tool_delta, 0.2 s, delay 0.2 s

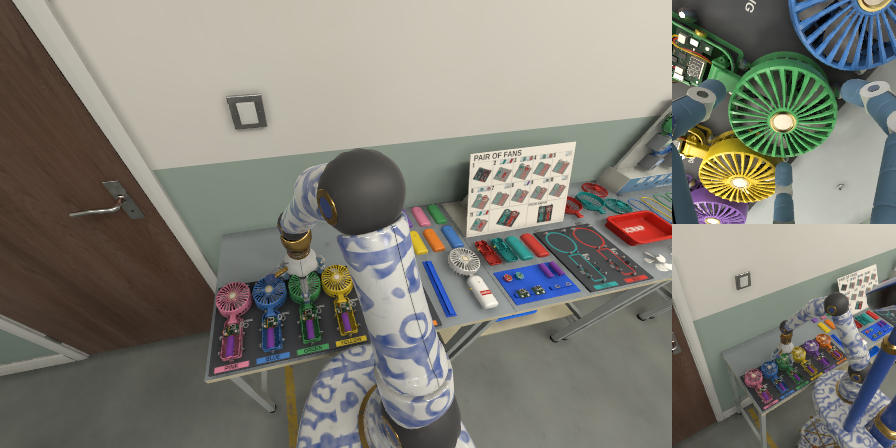R -93 676 404, 1 100 1, -21 -1 98, 103, tips 0 -60 147, 52 30 147, -52 30 147. Base. Camera 731, 0 73 69, 100 0 0

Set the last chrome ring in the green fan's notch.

R486521479501504520482t500513500i491495500m509495500 B500500500
